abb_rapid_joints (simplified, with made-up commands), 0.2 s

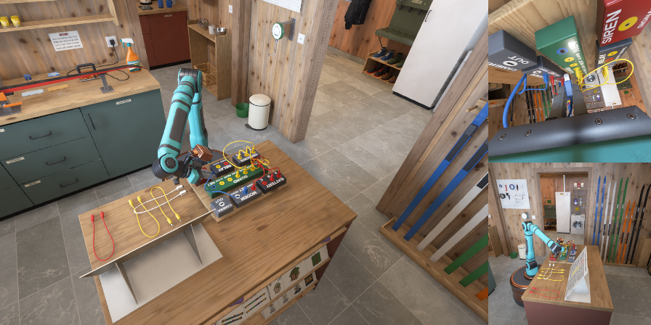R joints 16 2 105 50 103 -120, 606 14 137, -17 83 -53, -98 -20 -1, 12. Base. Camera 1442 -66 979, -71 20 -67, 23 97 4
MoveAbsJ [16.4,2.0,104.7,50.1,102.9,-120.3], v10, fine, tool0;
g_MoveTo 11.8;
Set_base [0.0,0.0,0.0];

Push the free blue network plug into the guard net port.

MoveAbsJ [15.7,5.6,104.6,49.5,109.3,-126.5], v100, fine, tool0;
g_MoveTo 0.0;
Set_base [0.1,0.1,0.0];
